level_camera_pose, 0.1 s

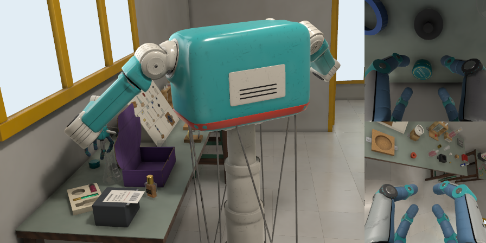R 270 336 1914, -39 66 65, 78 -14 61, 36, tips 0 -24 123, 25 0 123, 0 25 123, -25 0 123. L -396 613 1549, -18 98 12, 46 19 -87, 66, tips 0 40 123, 39 0 123, 0 -39 123, -39 0 123. Base. Camera 685, -3 31 95, 100 8 0
R568584728461566565578486561036t500500500i500500500m500500500r500500500 L401653637482598512546519413066t500500500i500500500m500500500r500500500 B500500500

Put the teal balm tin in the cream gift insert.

R568584728461566564578486561036 L403656640485599506543512410066
